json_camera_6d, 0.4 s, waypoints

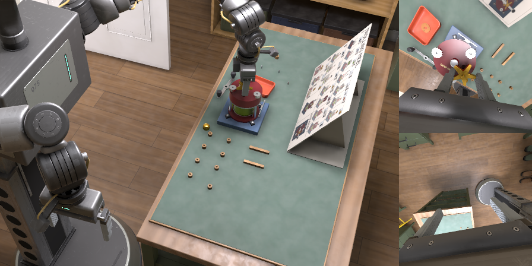R -247 194 1096, -2 66 76, -96 -22 17, 110. L 150 -155 1759, -1 65 76, 0 76 -65, 47. Base. Camera 1418, 2 -65 -76
{"right": {"position": [-0.247, 0.194, 1.096], "rotation": [-0.273, 0.724, -0.634, -0.962, -0.216, 0.168], "gripper": 0.110}, "left": {"position": [0.150, -0.155, 1.759], "rotation": [1.000, 0.007, 0.012, 0.002, 0.757, -0.653], "gripper": 0.047}, "base": [0.000, 0.000, 0.000]}

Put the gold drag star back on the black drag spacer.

{"right": {"position": [-0.247, 0.194, 1.096], "rotation": [-0.273, 0.724, -0.634, -0.962, -0.216, 0.168], "gripper": 0.110}, "left": {"position": [0.150, -0.150, 1.765], "rotation": [1.000, 0.008, 0.011, 0.002, 0.756, -0.654], "gripper": 0.039}, "base": [0.000, 0.000, 0.000]}
